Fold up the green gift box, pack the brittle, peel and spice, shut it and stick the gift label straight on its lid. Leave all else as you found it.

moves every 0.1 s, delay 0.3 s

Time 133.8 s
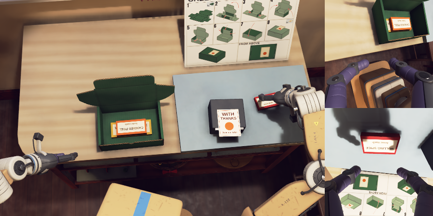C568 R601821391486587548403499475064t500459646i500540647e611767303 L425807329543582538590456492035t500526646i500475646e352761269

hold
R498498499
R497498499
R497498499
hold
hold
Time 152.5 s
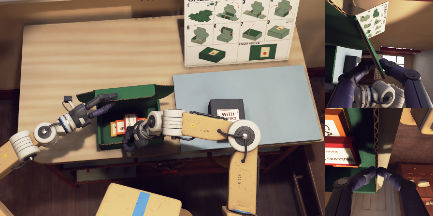C568 R469833346447585494510500401000t500489646i500503646e559766332 L462788371583504555499400509000t500507646i500493645e360789297

hold
hold
hold
Rt500507497i500490495 Lt500492496i500509496
Rt500499500i500499500 Lt500501500i500501500
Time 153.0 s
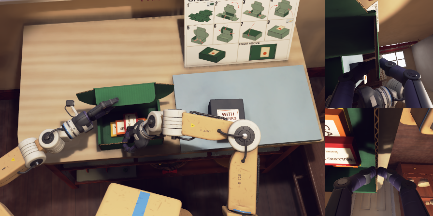C568 R469833346447585494510500401000t500489646i500503646e559766332 L462795371583493556501401486000t500507646i500493646e360798297

Rt500498500i500502500 Lt500502500i500498500
Rt500496500i500504500 Lt500503500i500496500
Rt500490500i500514500 Lt500510499i500489500
Rt500483500i500522500 Lt500518499i500484501
R501499499t500489500i500518500 Lt500517498i500486501
Rt500496500i500511500 L501500499t500512498
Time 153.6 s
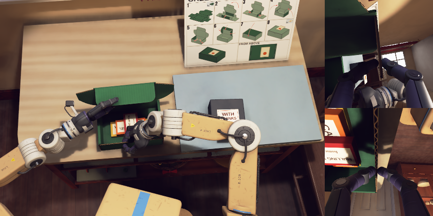C568 R469832346447585494510500401003t500486646i500505646e559765332 L462795371583493556501401486004t500512647i500491646e360798297

Lt500505498
Lt500500499i500498500
Lt500497499
Lt500495500
Lt500493500
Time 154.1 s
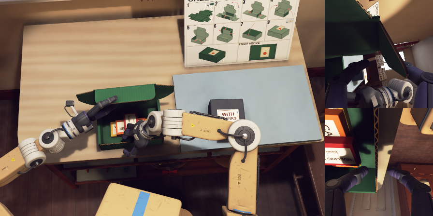C568 R469833346447585494510500401036t500473646i500526646e559766332 L462796371583493556501401486043t500535645i500475647e360798297

Lt500492500
Lt500492500
Lt500493500
Lt500494500
Lt500494500
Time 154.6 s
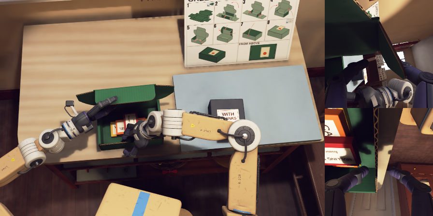C568 R469833346447585494510500401036t500473646i500526646e559766332 L462796371583493556501401486040t500530645i500474647e360798297

R503495499 L501498499499500500500
R506488500e504491496 L501495498497501500500
R513479501 L502491497494501500500
R521471503500500501500 L502489497492500500500
R529471507500500503500 L502487497491500499500e499484500
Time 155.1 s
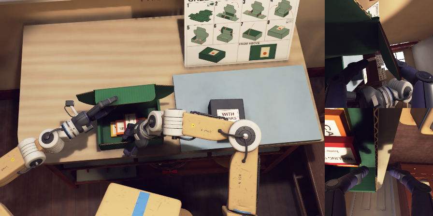C568 R470831346447585494510500401036t500473646i500526646e560765332 L462796371583494556501401487035t500526646i500474647e360798297

R535478511500500504500 L501487499490500499500t500499500
R538485514499500504500 L501487501489500500500t500501500
R539488516499500505500 L501488503487500499500t500502500
R539488516499500505500 L499488502487500499500t500503500
R539488515499500505500 L496488501488500499500
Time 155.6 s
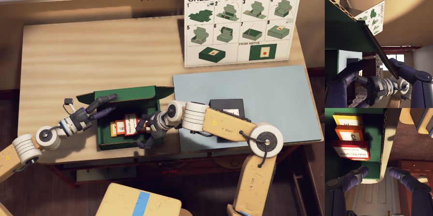C568 R484819351443582495510501400036t500474646i500526646e572760327 L462790371583502556499400504032t500523646i500474647e359791297

R539488515500500505500 L488488495489500499500
R539488516500499505500 L477489487491500500500
R538487516500499505500 L470491482494500501500
R537487516501498504500 L468492482497501503500
R532488515508491502500 L472495488502502509500
